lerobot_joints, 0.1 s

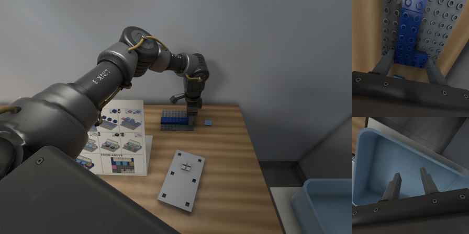R joints 118 40 -122 94 -75 20 -109, 549 -359 242, 0 0 -100, 93 -36 0, 42. L joints 89 18 -124 63 -58 14 79, 627 252 27, 0 0 -100, 88 48 0, 66. Torso joints 716. Base. Head 30 49. Camera 118 39 650, 57 33 -75, 50 -87 0
{"right_j1.pos": 117.7, "right_j2.pos": 40.2, "right_j3.pos": -122.3, "right_j4.pos": 94.0, "right_j5.pos": -75.0, "right_j6.pos": 20.1, "right_j7.pos": -108.6, "right_grip.pos": 38, "left_j1.pos": 89.5, "left_j2.pos": 17.6, "left_j3.pos": -124.4, "left_j4.pos": 63.0, "left_j5.pos": -58.3, "left_j6.pos": 14.5, "left_j7.pos": 78.5, "left_grip.pos": 60, "t1.pos": 716.3, "forward.pos": 0.0, "left.pos": 0.0, "turn_left.pos": 0.0, "pan.pos": 30.0, "tilt.pos": 48.6}

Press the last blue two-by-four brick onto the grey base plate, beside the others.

{"right_j1.pos": 117.8, "right_j2.pos": 40.2, "right_j3.pos": -122.3, "right_j4.pos": 94.0, "right_j5.pos": -75.0, "right_j6.pos": 20.1, "right_j7.pos": -108.6, "right_grip.pos": 38, "left_j1.pos": 89.4, "left_j2.pos": 17.5, "left_j3.pos": -124.4, "left_j4.pos": 62.7, "left_j5.pos": -58.3, "left_j6.pos": 14.9, "left_j7.pos": 78.3, "left_grip.pos": 68, "t1.pos": 716.5, "forward.pos": 0.0, "left.pos": 0.0, "turn_left.pos": 0.0, "pan.pos": 30.0, "tilt.pos": 48.6}
